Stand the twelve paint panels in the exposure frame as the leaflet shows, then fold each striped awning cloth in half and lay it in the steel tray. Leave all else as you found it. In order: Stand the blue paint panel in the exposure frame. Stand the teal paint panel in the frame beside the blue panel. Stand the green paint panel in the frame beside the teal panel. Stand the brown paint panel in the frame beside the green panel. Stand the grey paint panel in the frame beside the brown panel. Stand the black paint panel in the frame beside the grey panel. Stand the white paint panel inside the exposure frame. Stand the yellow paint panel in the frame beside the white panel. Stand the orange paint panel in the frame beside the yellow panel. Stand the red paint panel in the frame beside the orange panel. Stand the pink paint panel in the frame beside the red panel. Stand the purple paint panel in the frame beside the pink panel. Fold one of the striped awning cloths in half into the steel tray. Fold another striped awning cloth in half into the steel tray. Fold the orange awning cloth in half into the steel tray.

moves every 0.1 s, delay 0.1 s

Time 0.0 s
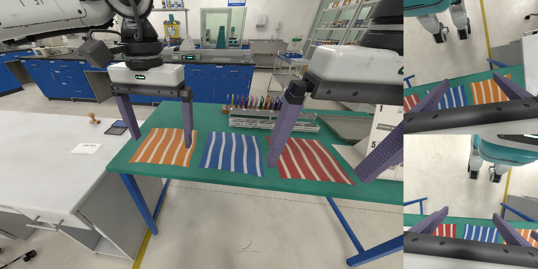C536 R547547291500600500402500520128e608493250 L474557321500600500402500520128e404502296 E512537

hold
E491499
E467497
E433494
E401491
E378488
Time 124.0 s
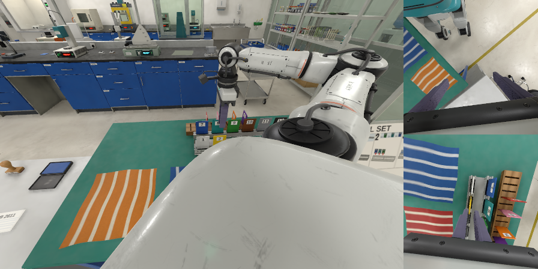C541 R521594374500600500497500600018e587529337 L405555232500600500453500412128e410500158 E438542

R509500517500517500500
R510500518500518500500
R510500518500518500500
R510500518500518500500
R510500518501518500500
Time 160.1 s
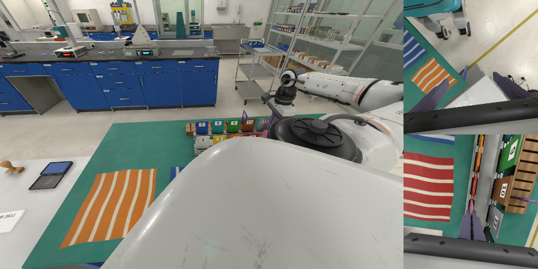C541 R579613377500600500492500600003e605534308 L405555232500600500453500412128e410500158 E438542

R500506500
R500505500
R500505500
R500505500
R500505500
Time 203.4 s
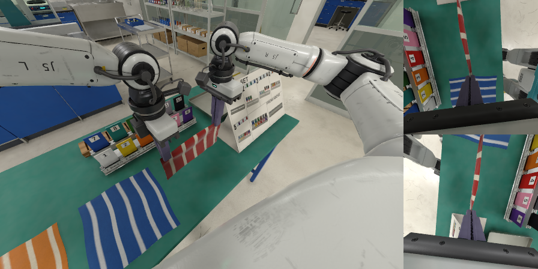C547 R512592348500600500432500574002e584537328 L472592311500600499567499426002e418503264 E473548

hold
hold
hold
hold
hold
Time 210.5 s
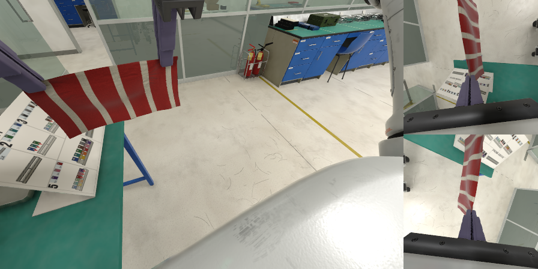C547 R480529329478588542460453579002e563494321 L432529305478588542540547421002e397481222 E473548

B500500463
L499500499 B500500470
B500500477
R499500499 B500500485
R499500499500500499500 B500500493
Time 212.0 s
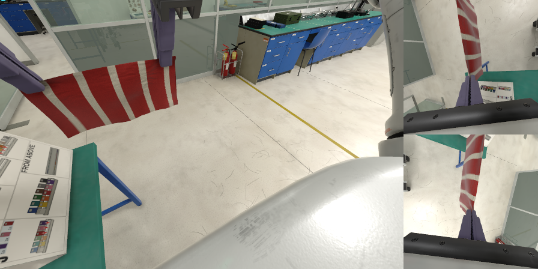C547 R480529329479588542460453579002e563494321 L432529305478588542540547422002e397481221 E473548

R500500500 B566500500
B568500500
B569500500
B569500499
B569500499
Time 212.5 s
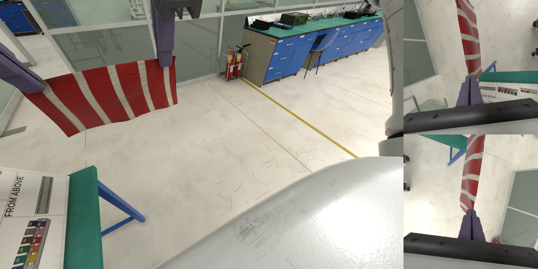C547 R480529329479588542459453578002e563494321 L432529305479588542540547421002e397481221 E473548

B567500500
B565500500
B561500500
B556500500
B551500500
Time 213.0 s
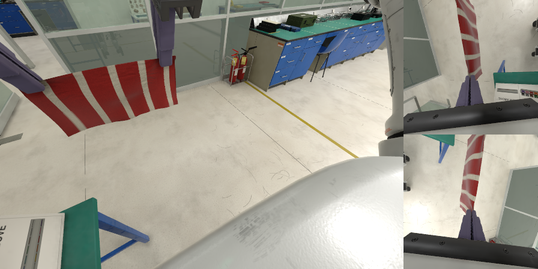C547 R480529329479588542459453579002e563494321 L432529305479588542540547421002e397481221 E473548

B545500500
B538500500
B531500500
B523500500
B515500500
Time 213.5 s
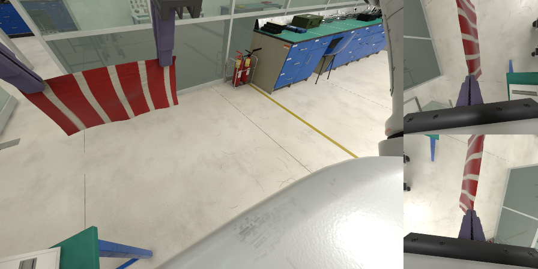C547 R480529329479588542459453579002e563494321 L432529305479588542540547421002e397481221 E473548

hold
hold
hold
hold
hold
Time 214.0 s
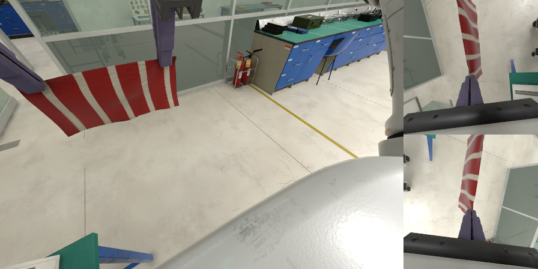C547 R480529329479588542459453578002e563494321 L432529305478588542540547421002e397481222 E473548

hold
hold
hold
hold
E511500
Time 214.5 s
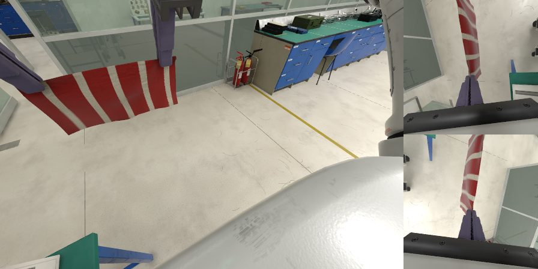C547 R480529329479588542459453578002e563494321 L432529305479588542540547421002e397481221 E473548

E535502
E567504
E599505
E625507
E642508
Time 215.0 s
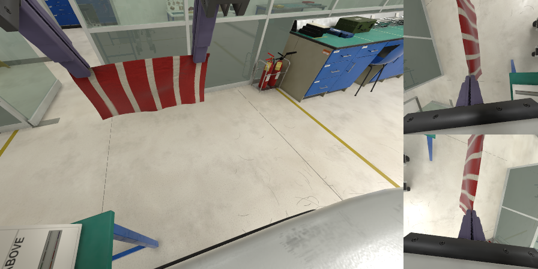C548 R503529331489588546479453586002e582494304 L451529319489588546521547414002e397481246 E487549

E648508
E644508
E629507
E604506
E571504
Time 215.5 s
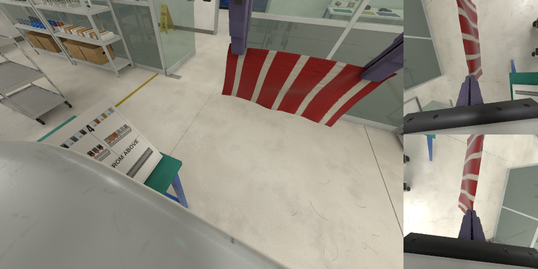C551 R571528301524588540545453576002e608493227 L525528329524588541455547424002e435480314 E531551

hold
hold
hold
hold
hold
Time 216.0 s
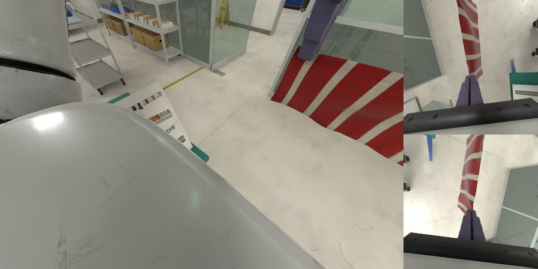C551 R585528282533588533562453563002e603493201 L547528320533588533438547437002e457480327 E545552

hold
hold
hold
hold
hold
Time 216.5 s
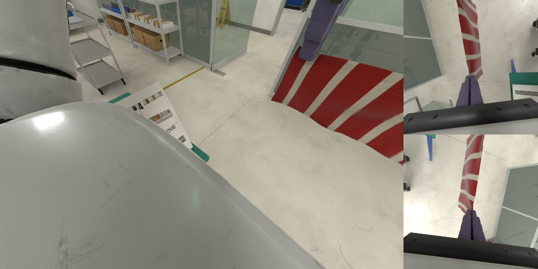C551 R586528282533588533562453563002e603493201 L547528320533588533438547437002e457480327 E545552

hold
B501500500
B505500500
B508500500
hold
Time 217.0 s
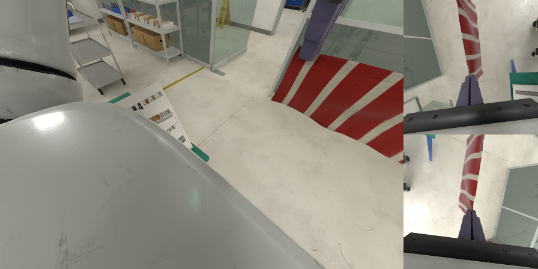C551 R586528282533588533562453563002e603493201 L547528320533588534438547438002e457480328 E545552

B502500504
B501500511
B501500518
B502500525
R500500501 B504500532
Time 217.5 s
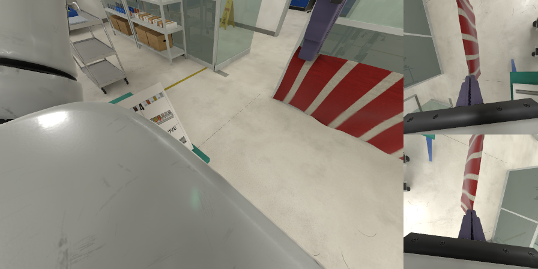C551 R586528282533588533562453563002e603493201 L547528320533588534438547438002e457480328 E545552

B505500538
L499500501 B505500544
R500500501 B505500550
B506501556
B507501561
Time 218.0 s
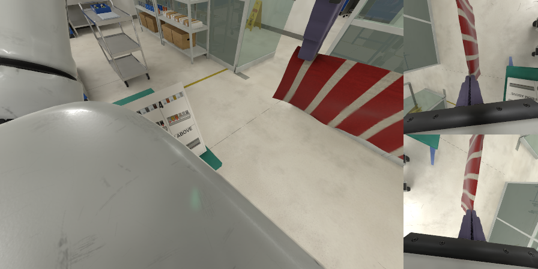C551 R585528282533588533562453563002e603493201 L547528320533588533438547438002e457480328 E545552

B508500565
B508500569
R500500500 L500500500500499500500 B508501573
R499500500500499500500 B508501576
B509501579
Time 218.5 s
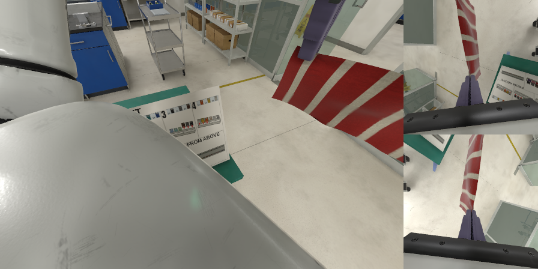C551 R585528282533588533562453563002e603493201 L547528320533588534438547437002e457480328 E545552

B509500581
R500500500 B509500582
L499500500 B509501583
B510501583
B510501582
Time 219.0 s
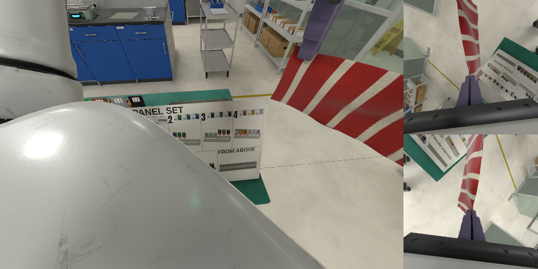C551 R585528282533588533562453563002e603493201 L547528320533588534438547437002e457480328 E545552

R500500500 B509501581
B509500580
B509500578
B508501574
B508501571
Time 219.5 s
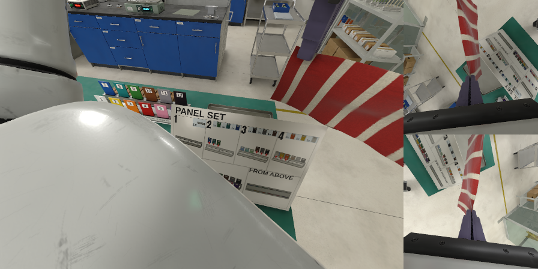C551 R585528282533588533562453563002e603493201 L547528320533588533438547437002e457480328 E545552

B508500567
L500499499 B507500563
B506501558
B506501553
L500500500 B505500547
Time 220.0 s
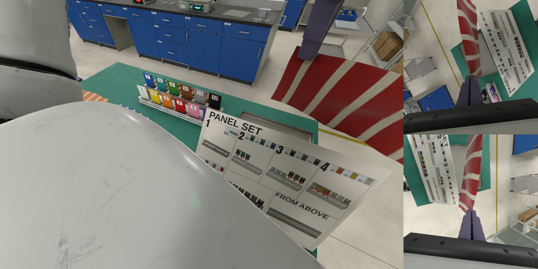C551 R585528282533588533562453563002e603493201 L547528320533588534438547437002e457480328 E545552

R501500499 B505500541
B504500534
B503500527
L500500500 B502500521
B502500514
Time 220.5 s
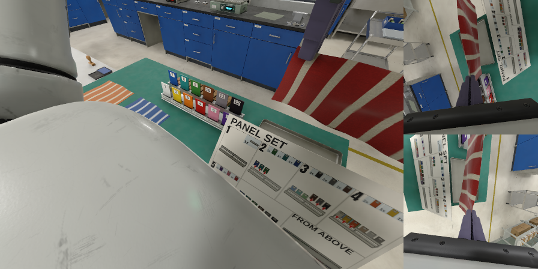C551 R585528282533588533562453563002e603493201 L547528320533588534438547437002e457480327 E545552

R501500499 L501500499 B501500507
hold
R500500499
hold
hold
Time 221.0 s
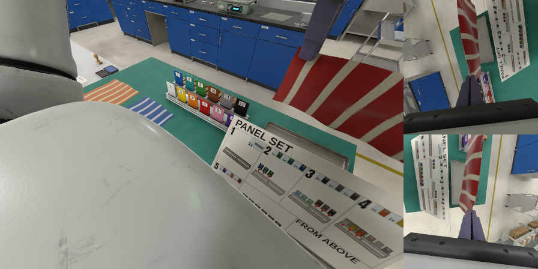C551 R586528282533588533562453563002e603493201 L547528320533588534438547437002e457480327 E545552

hold
hold
E491498
E467493
E433487
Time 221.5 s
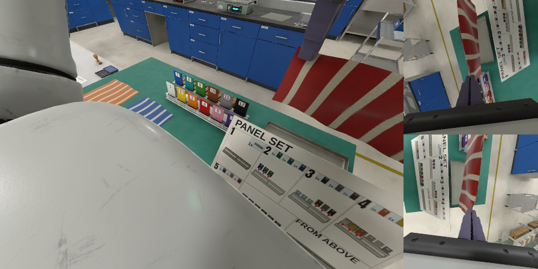C551 R585528282533588534561453564002e604493201 L547528320533588534439547437002e456480327 E545552

E401480
E379476
E371474
E379476
E402480
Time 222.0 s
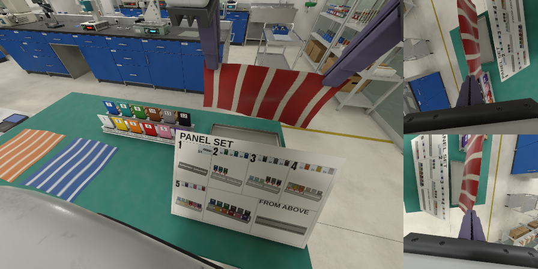C545 R550530317512588545523453585002e606495255 L498530331512588546477547415002e416481293 E515546

E437487
hold
hold
hold
hold
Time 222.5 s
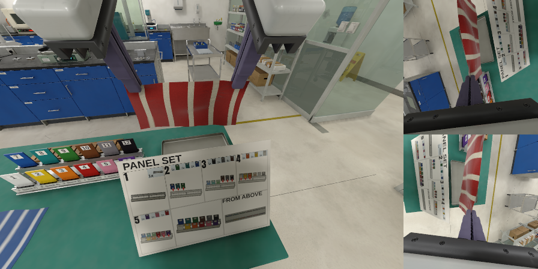C541 R518531328496588547492453588002e592496289 L464531323496588547508547412002e400483260 E495542

hold
hold
R501500506500499500500 L501500505500499500500
R503500513500498500500 L503500510500498500500
R505501520500498500500 L505501515500498500500
R505500526500497500500 L506500519500497500500
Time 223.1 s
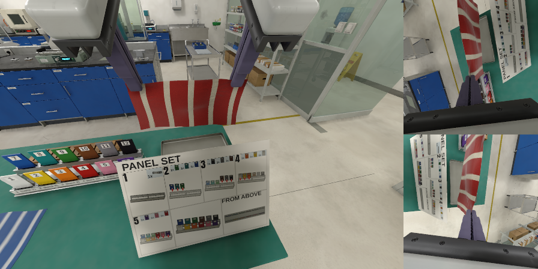C541 R519531332495588546490453588002e592497290 L465531326495588547510547412002e402483261 E495542

R505500529500496500500 L506500522500496500500
R506500531501496500500 L507500524501496500500
R505502531501497500500 L506502525501497500500
R504503531501497500500 L505503525501497500500
R502505530501497500500 L503506525500497500500
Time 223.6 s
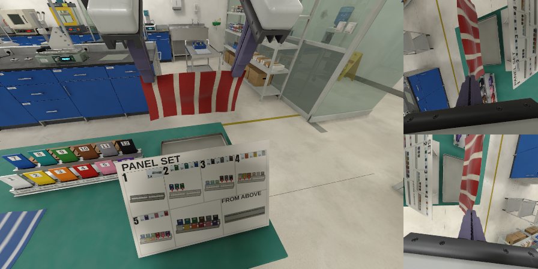C541 R521532348492589546484454587002e592501293 L468532339491588546515547413002e410483268 E495542

R501508529500498500500 L502508525
R499511528500498500500 L500511525501499500500
R497513526 L497513524501499499500e507506509
R496514524 L496514524
R496516523501500500500 L496515523
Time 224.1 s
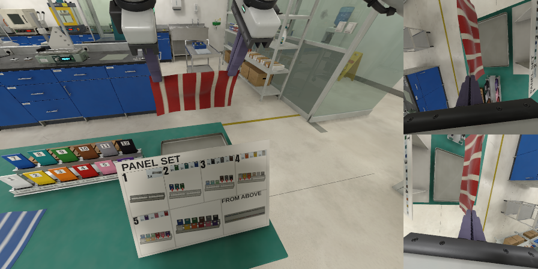C541 R521537364490589545481454587002e588505297 L468537352490588546518547413002e416486274 E495542

R495516523 L496516523
R495517523 L495517523
R495516523 L495516522
R495516523 L495516522
R495517522 L495517522
